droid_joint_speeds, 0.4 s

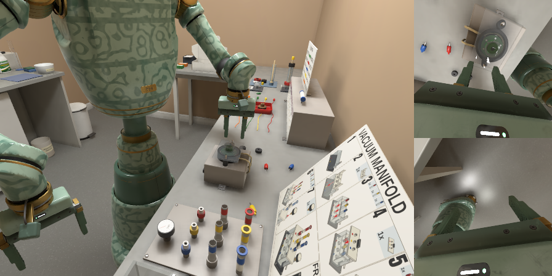R joints 26 58 -51 89 82 -81 48, 375 -407 836, 0 0 -100, 0 -100 0, 110. L joints 36 20 -45 97 88 -135 42, 429 134 936, 0 0 -100, -81 -58 0, 42. Torso joints 445. Base. Camera 831 -400 1282, -62 62 -48, 70 71 2

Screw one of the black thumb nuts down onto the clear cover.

[0.00, 0.00, 0.00, 0.00, 0.01, 0.00, 0.00, 0.00, -0.53, 0.49, 0.39, 0.32, -0.20, 0.34, 0.28, 0.61, -0.002, 0.000, 0.000, 0.000]
